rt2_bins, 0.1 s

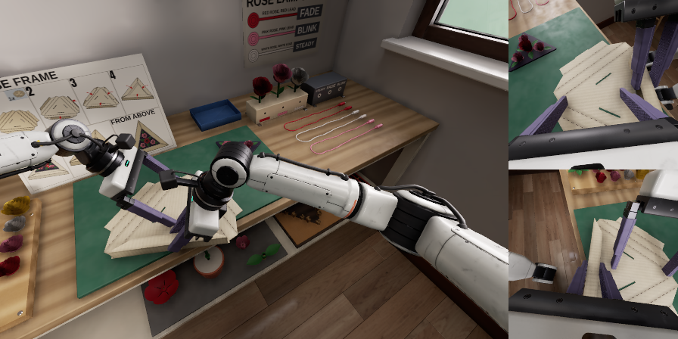R 410 143 797, -3 55 -83, 100 4 -1, 28. L 529 169 791, 2 -54 -84, -100 -4 0, 128. Base. Head -6 46. Camera 149 -9 1273, 69 -7 -72, -10 -99 0

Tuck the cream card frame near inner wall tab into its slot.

0 128 128 128 128 128 128 168 128 128 128 128 128 128 0 128 128 128 128 128
